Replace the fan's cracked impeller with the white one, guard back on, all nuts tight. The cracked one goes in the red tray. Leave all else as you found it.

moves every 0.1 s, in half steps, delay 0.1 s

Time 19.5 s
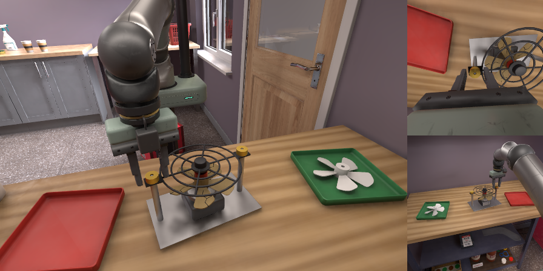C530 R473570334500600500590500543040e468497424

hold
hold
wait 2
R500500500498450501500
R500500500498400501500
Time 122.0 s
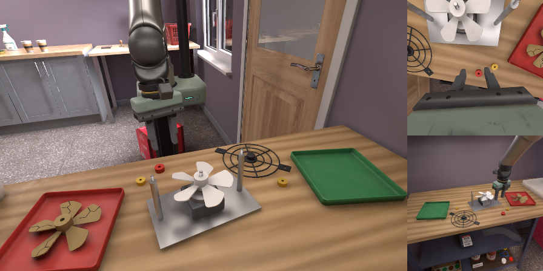C530 R471575372504600493416500445043e457463448

R475560527509492506500
R487548513
R496532505501498502500
R498516501
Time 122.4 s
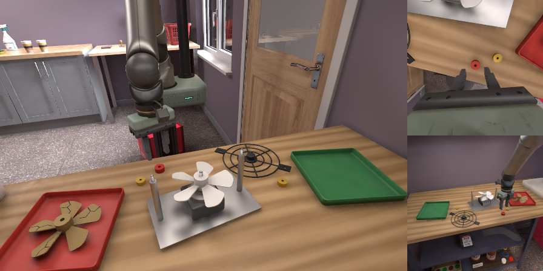C530 R464588379500600500420500440043e456466443

hold
hold
hold
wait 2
R500516500
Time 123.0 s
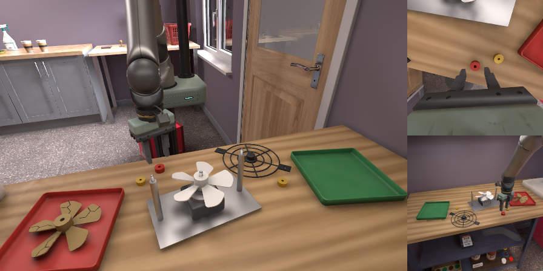C530 R464590379500600500420500439043e456467442

R500530500
R500538500
R500538500
R500530500
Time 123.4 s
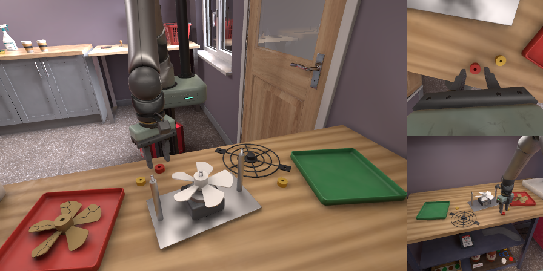C530 R464595379500600500420500439043e456470440

R500518500
R500508500
hold
hold
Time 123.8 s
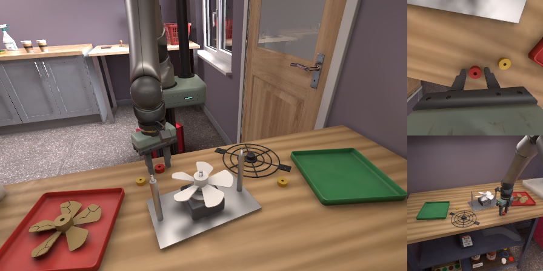C530 R464600379500600500420500439043e457473437

R500500500500500500460
R500500500500500500460
R500500500500500500466
hold
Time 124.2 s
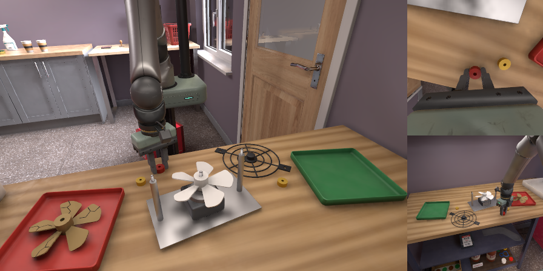C530 R464600379500600500420500439026e457473437

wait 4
R500482500500496500500
R500460500500486500500
R503436498500460500500
R508420490500432500500
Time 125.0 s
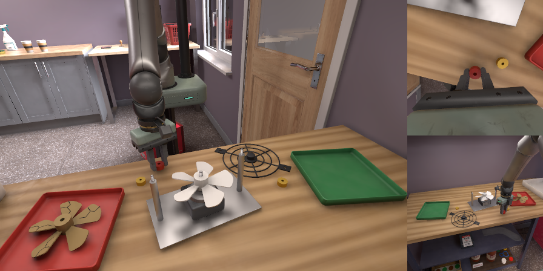C530 R464596379500600500423500436026e456470439

R515416482500412500500
R522422475500404500500
R531436467500400500500e487496501
R538446458500400500500
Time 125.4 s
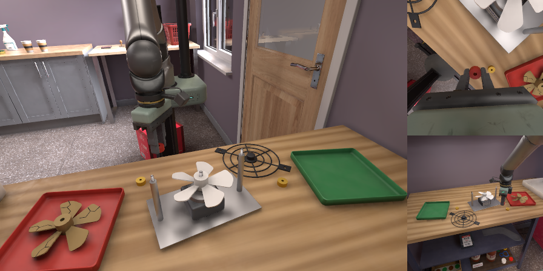C530 R468578375500600500476500403026e450464445

R543460452500400500500
R547472447500400500500
R553480441500400500500
R556486438500400500500
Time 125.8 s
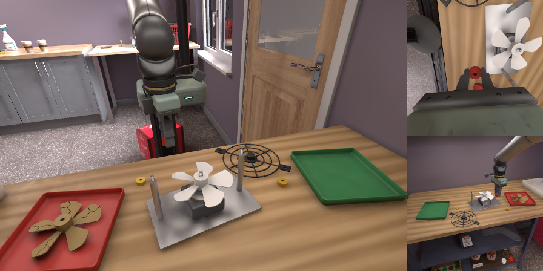C530 R479568364500600500559500419026e449471438

R556490438500408500500
R555490440499420498500
R549492449499444498500
R536492459498468501500
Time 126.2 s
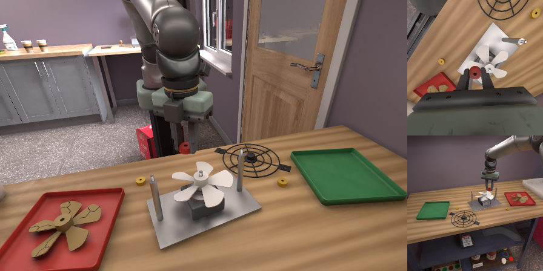C530 R490565352500600501594500467026e452482430

R525494473498484501500
R516498483
hold
hold
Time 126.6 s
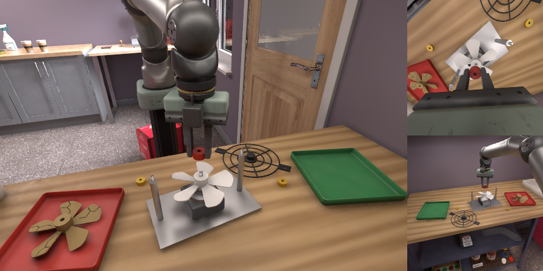C530 R496564345499600500598501482026e457490425

hold
hold
hold
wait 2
R500510500
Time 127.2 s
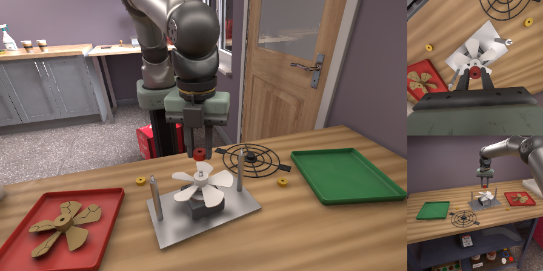C530 R496564345499600500598500482026e457490425

R502522499
R501534497
R499540498
R500536500
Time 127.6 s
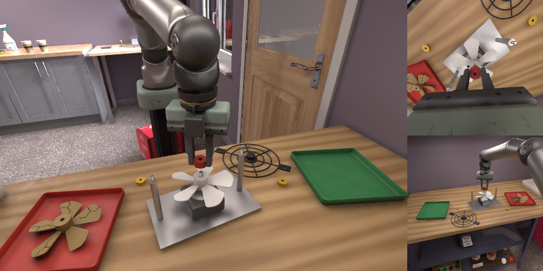C530 R496570345499600500598501482026e457492424

R500528500
R500520500
R500512500
R500504500499500498500
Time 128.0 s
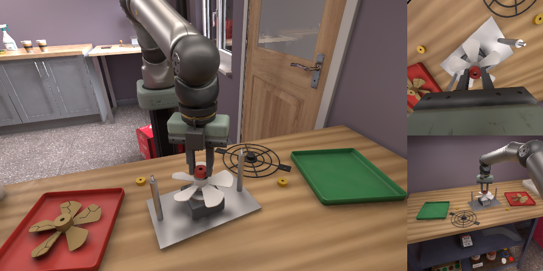C530 R496576345500600500598500482026e457494423

hold
hold
R499502498500550500500
R499502498500600500500
R499502498500616500500
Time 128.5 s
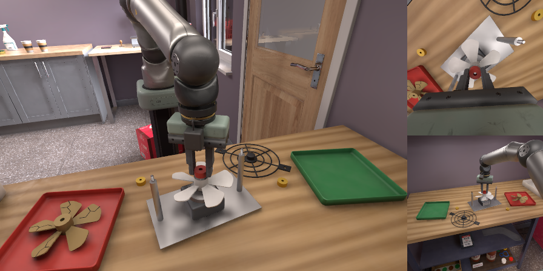C530 R496576345500600500594500467026e458494423

R500502500500618500500
R500502500500618500500
R500502500500616500500
R499502498500616500500
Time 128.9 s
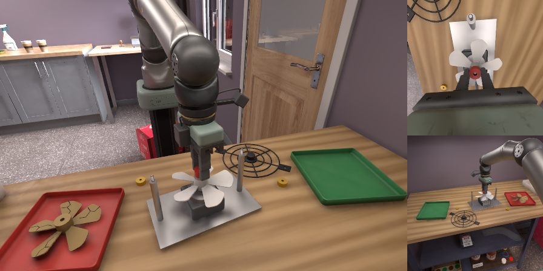C530 R496576345500600500533500406026e462492425

R499502498500618500500
R500502500500618500500
R500502500500616500500
R500502500500616500500
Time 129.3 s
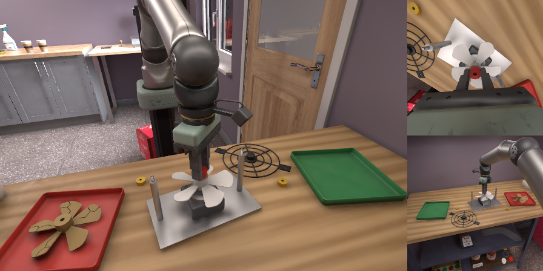C530 R496576345500600500447500415026e467491426

R500502500500618500500
R500502500500618500500
R500502500500616500500
R500502500500616500500
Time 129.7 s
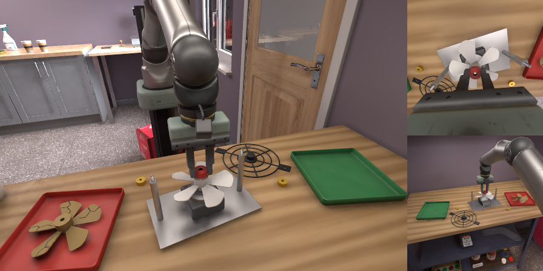C530 R496576345500600500401500489026e472491428

R500502500500616500500
R500502500501618502500
R500502500500618500500
R500502500500616500500
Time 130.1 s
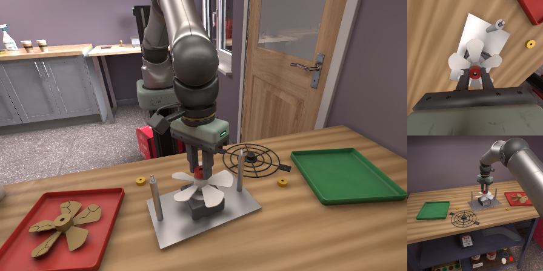C530 R496576345500600500429500571026e477492430

R500502500500616500500
R500502500500616500500
R500502500500618500500
R500502500500618500500
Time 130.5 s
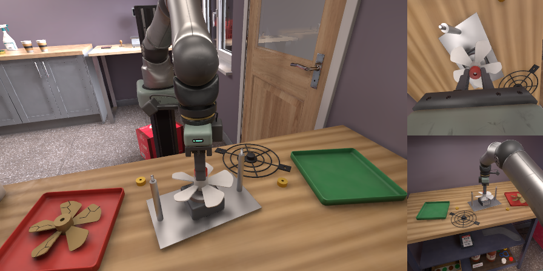C530 R496576345500600500522500598026e483493431

R500502500500608500510
R502502499500568500500
hold
hold
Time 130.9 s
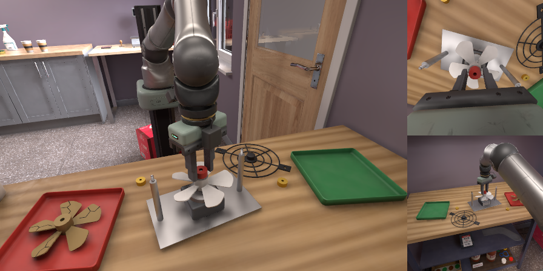C530 R496576345500600500575500566036e485495432

R498500501500492500500
R500500500500450500500
R499500498500406500500
R499498498500386500500
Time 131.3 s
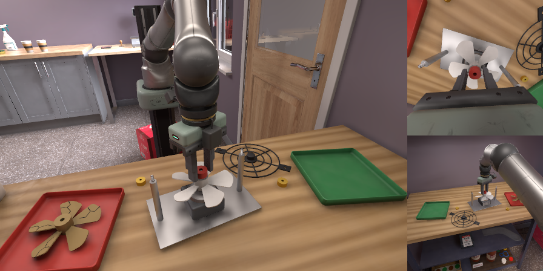C530 R496576345500600500564500577036e485494432

R500498500500382500500
R500500500500384500500
R500500500500384500500
R500500500500382500500
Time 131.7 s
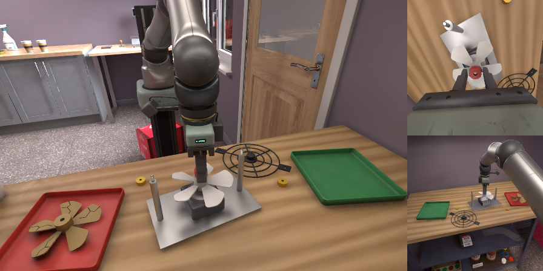C530 R496576345500600500482500598036e480493430

R500500500500384500500
R500500500500384500500
R500498500500384500500
R500498500500382500500
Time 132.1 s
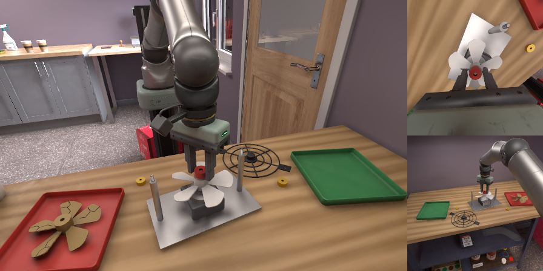C530 R496576345500600500407500537036e473491429

R500500500500384500500
R500500500500384500500
R500500500500384500500
R500500500500382500500
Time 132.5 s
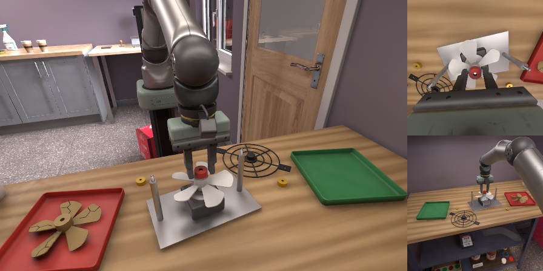C530 R496576345500600500408500460036e470491427

R500502500500384500500
R500500500500384500500
R500500500500384500500
R500500500500382500500
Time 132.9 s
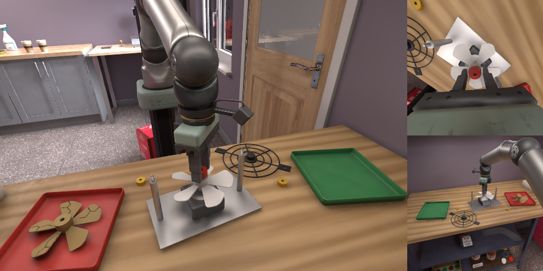C530 R496576345500600500474500404036e465492426

R500500500500382500500
R500498500500384500500
R500500500500392500464
R500500500500434500500
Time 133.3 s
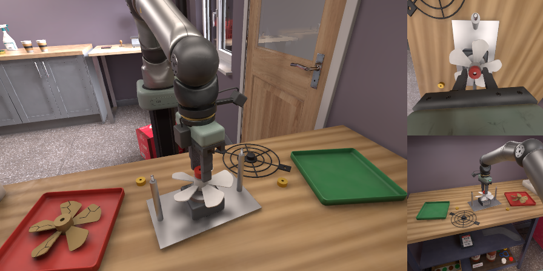C530 R496576345500600500559500419036e460493424

R500500500500478500500
hold
hold
hold
R500502500500550500500
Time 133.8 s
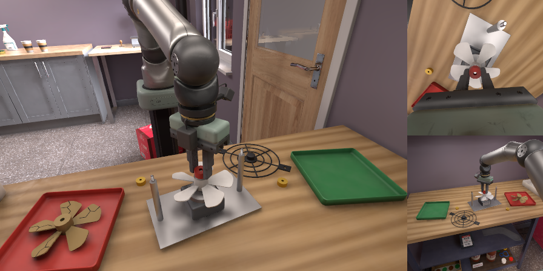C530 R496576345500600501580500440026e459493424

R500502500500600500500
R500502500498616501500
R502502499498616501500
R502502499500616500500
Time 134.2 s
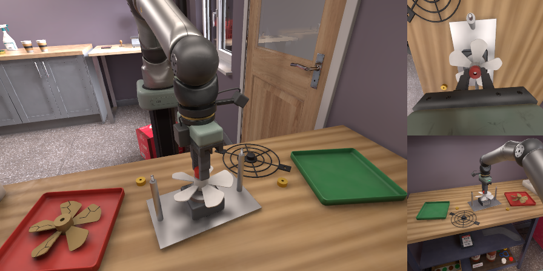C530 R496576345500600500522500402026e463492425

R501502497500616500500
R501502497500618500500
R501502497500618500500
R501502497500616500500
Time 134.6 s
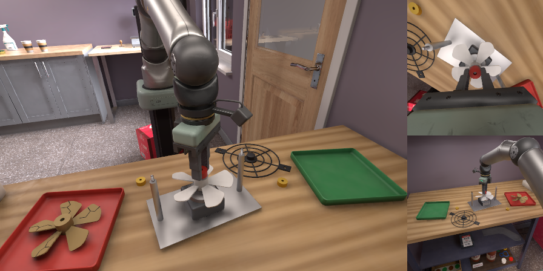C530 R496576345500600500447500416026e466491426

R501502497500616500500
R501502497500618500500
R501502497500618500500
R501502497500616500500
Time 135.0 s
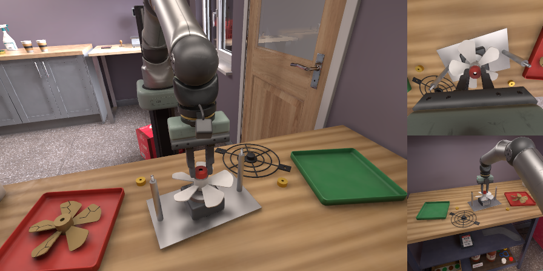C530 R496576345500600500401500489026e471491428

R501502497501616502500
R499502498501618502500
R499502498500616500500
R499502498500616500500
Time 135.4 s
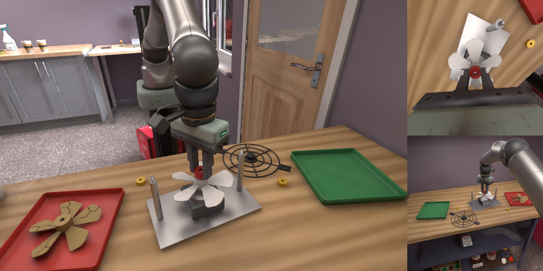C530 R496576345500600500438500578026e477492430

R499502498501618502500
R499502498501618502500
R499502498500616500500
R499502498500616500500
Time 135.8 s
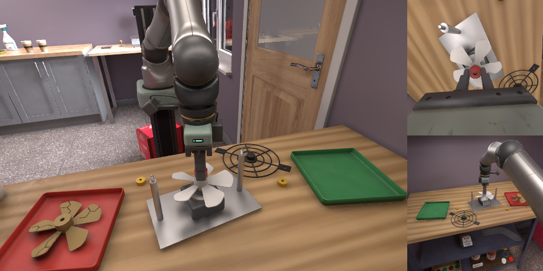C530 R496576345500600500511500599026e481493431

R499502498500608500510
R499502498500568500500
hold
hold
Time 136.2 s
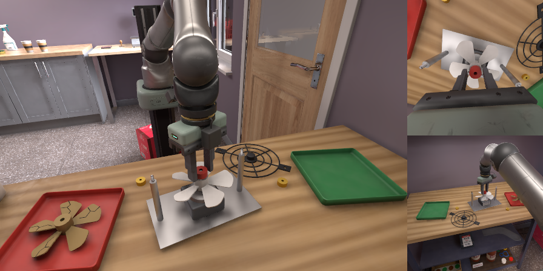C530 R496576344500600500575500566036e485495432

R501500502500492500500
R500500500500450500500
R500500500500406500500
R500500500500388500500
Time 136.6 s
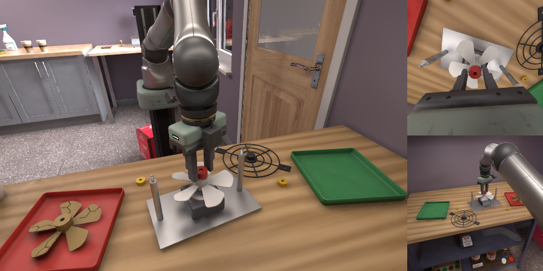C530 R496576345500600500564500577036e484494431

R500498500500384500500
R500500500500382500500
R500500500500382500500
R500500500500382500500
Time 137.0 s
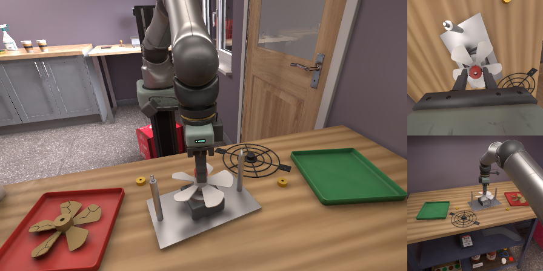C530 R496576345500600500482500598036e479492430

R498500501500384500500e485498495
R500500500500384500500
R500500500500384500500
R500498500500382500500
